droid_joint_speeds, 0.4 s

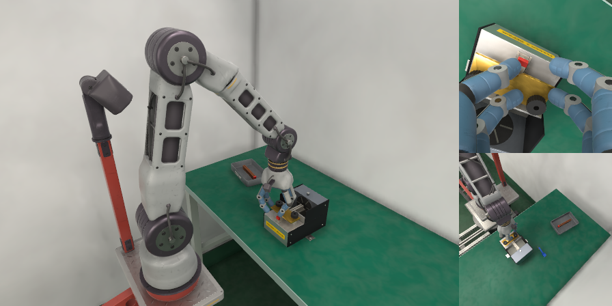R joints 6 5 133 0 42 -124, 672 -38 101, 0 0 -100, -47 88 0, 27, tips 19 -21 147, 18 22 147, -18 21 147, -18 -22 146. Torso joints 305. Base. Camera 118 -625 715, 48 74 -46, 83 -56 -3

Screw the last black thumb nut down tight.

[-0.07, 0.06, -0.07, 0.01, 0.02, 0.03, 0.78, 0.000, 0.000, 0.000, 0.000, 0.000, 0.000, 0.000, -0.004, 0.000, 0.000, -0.006, 0.004, 0.000, 0.000, 0.000, 0.000]
